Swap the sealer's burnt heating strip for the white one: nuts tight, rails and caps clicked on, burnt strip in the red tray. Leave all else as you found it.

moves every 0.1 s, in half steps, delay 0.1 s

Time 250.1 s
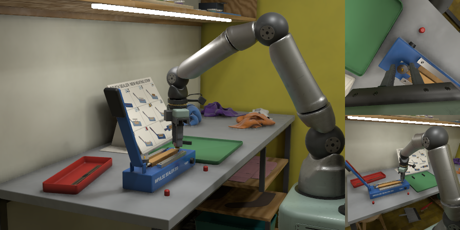C508 R505586641500600500540500408033e574487597

R500498500500394500500
R500500500500394500500
R500500500500394500500
R500500500500396500500
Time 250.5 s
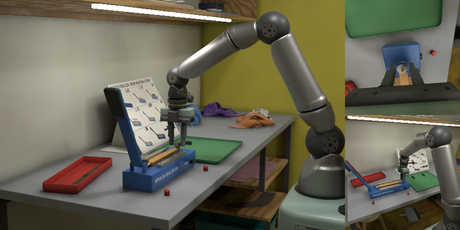C508 R505586641500600500594500467033e576486602

R500500500500396500500
R500500500500396500500
R500500500500394500500
R500500500500394500500
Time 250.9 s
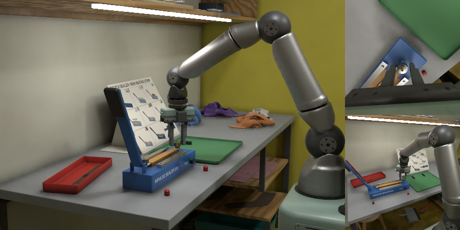C508 R505586641500600500589500545033e578486606

R500500500500396500500
R500498500500396500500
R500500500500394500500
R500500500500394500500
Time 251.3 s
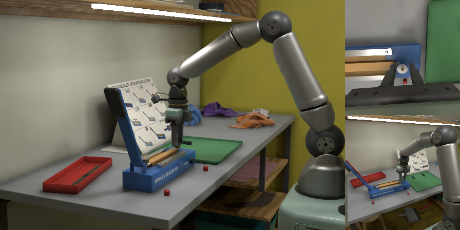C508 R505586641500600500529500596033e579485609

R500500500500396500500
R500500500500396500500
R500500500500394500500
R500500500500396500500
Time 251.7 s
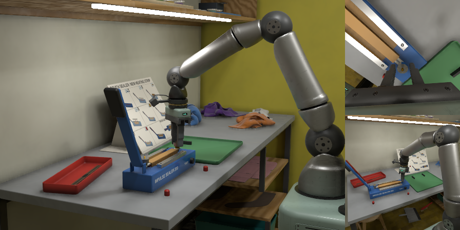C508 R505586641500600500450500586033e581485613

R500500500500396500500
R499500499500394500500
R500500500501394501500
R500500500501396501500
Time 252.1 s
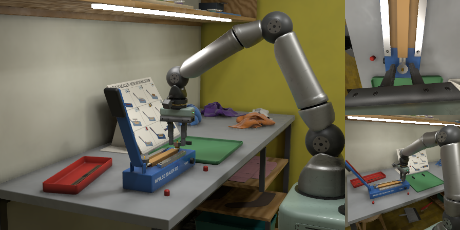C508 R505586641500600500403500523033e582486616

R500500500500396500500e503500508
R500500500500394500500
R500500500500394500500
R500500500501404499500
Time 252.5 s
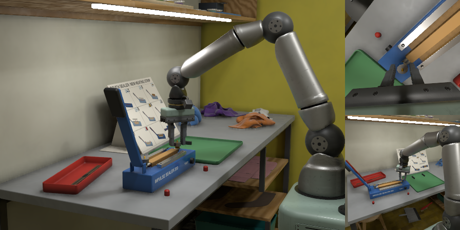C508 R505586641500600500417500445033e583486618

R500500500500442500500
R500500500500480500500
hold
R500500500500500500467
